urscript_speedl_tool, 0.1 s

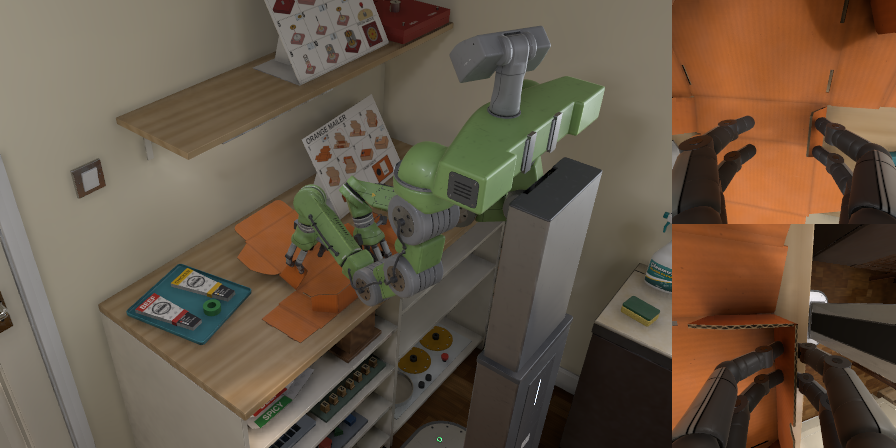R 122 1310 1599, 27 94 -22, 73 -35 -59, 0, tips 19 -6 145, 18 7 146, -18 6 146, -18 -7 146. L -90 1275 1603, -7 97 24, -64 14 -75, 67, tips 19 42 147, 18 -41 146, -18 -41 146, -18 42 147. Base. Camera 1357, 0 58 81, 100 0 0

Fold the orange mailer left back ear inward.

speedl(in_tool([-0.001, 0.022, -0.032, 0.31, -0.01, 0.03]), a=5) # right
rq_move(255) # right
set_thumb([0.000, 0.000, 0.000]) # right
set_index([0.000, 0.000, 0.000]) # right
set_middle([0.000, 0.000, 0.000]) # right
set_ring([0.000, 0.000, 0.000]) # right
speedl(in_tool([0.061, 0.149, -0.069, 0.04, 0.24, -0.05]), a=5) # left
rq_move(120) # left
set_thumb([0.000, 0.000, 0.000]) # left
set_index([0.000, 0.000, 0.000]) # left
set_middle([0.000, 0.000, 0.000]) # left
set_ring([0.000, 0.000, 0.000]) # left
set_base([0.000, 0.000, 0.00])
